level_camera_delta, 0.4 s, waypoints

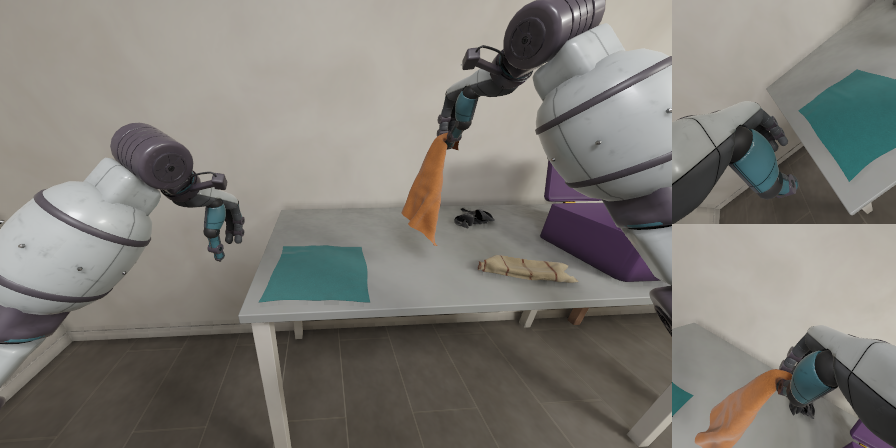R 270 54 609, -2 94 35, -5 -35 93, 0, tips 23 52 151, 30 71 155, 6 68 152. L -259 279 507, -1 100 1, -6 1 -100, 56, tips 21 -20 153, 30 -96 155, 5 -96 155. Base. Head 0 24. Camera 1213, 0 41 91, 100 0 0

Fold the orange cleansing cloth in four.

R479500501500501500500t502519492i498483494m500497499 L500500500500500500499t500500500i500500500m500500500 B499478502
